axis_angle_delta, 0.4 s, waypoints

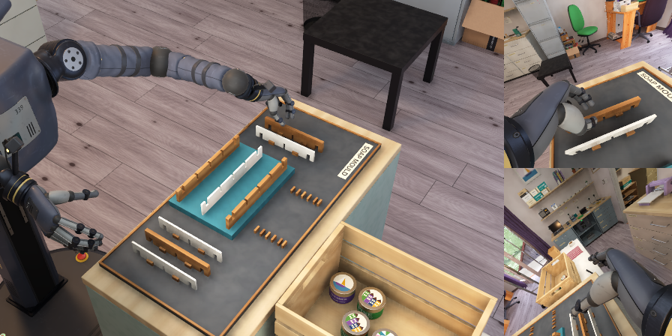R 517 -138 325, 63 66 -41, 71 -71 -6, 96, tips 15 -12 123, 21 106 124, 4 106 125, -13 107 122, -28 104 102. L 558 580 82, 41 4 -91, -6 -100 -7, 21, tips 15 -28 124, 24 -65 126, 6 -65 125, -10 -40 66, -22 -39 60. Camera 1234 -667 1273, -38 60 -70, 85 53 -1

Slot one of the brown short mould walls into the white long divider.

right position: 0.0 0.0 0.0
left position: 0.3 0.4 -0.4; rotation: -0.23 -0.54 0.81 2.2; thumb: 0.0 0.0 0.0; index: 0.0 0.0 0.0; middle: 0.0 0.0 0.0; ring: 0.0 0.0 -0.1; little: 0.0 0.0 0.0
